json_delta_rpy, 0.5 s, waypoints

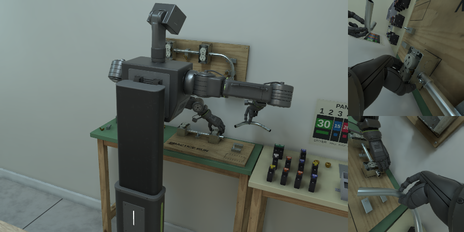R 455 -350 1062, -5 7 -100, 89 47 -1, 9, tips 13 25 104, 24 45 104, 1 47 103, -8 33 49, -17 32 46. L 510 -159 938, 42 -4 -91, 9 100 0, 44, tips 16 -17 104, 17 -74 105, 3 -73 106, -11 -71 102, -23 -63 92. Base. Camera -1196 -639 1717, 85 38 -36, 41 -91 3

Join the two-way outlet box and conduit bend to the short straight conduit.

{"right": {"position": {"x": 8.0, "y": 12.7, "z": -29.5}, "rotation": {"roll": -2.2, "pitch": 2.9, "yaw": -23.0}, "grip": 0.00, "thumb": {"thumb_x": 5.7, "thumb_y": 33.4, "thumb_z": -16.2}, "index": {"index_x": -7.2, "index_y": -13.5, "index_z": -6.5}, "middle": {"middle_x": 3.4, "middle_y": -11.6, "middle_z": -6.5}, "ring": {"ring_x": -0.1, "ring_y": 0.2, "ring_z": -0.5}, "little": {"little_x": 0.5, "little_y": -0.1, "little_z": 0.3}}, "left": {"position": {"x": -0.1, "y": -2.0, "z": 0.0}, "rotation": {"roll": 0.0, "pitch": 0.1, "yaw": 3.0}, "grip": 0.36, "thumb": {"thumb_x": -1.1, "thumb_y": -39.0, "thumb_z": -17.6}, "index": {"index_x": 0.5, "index_y": 26.5, "index_z": -3.9}, "middle": {"middle_x": 1.3, "middle_y": 20.8, "middle_z": -4.5}, "ring": {"ring_x": 1.0, "ring_y": 9.9, "ring_z": -0.9}, "little": {"little_x": 0.0, "little_y": 0.5, "little_z": 0.0}}, "base": {"forward": 0.0, "left": 0.2, "turn_left": 0.0}}
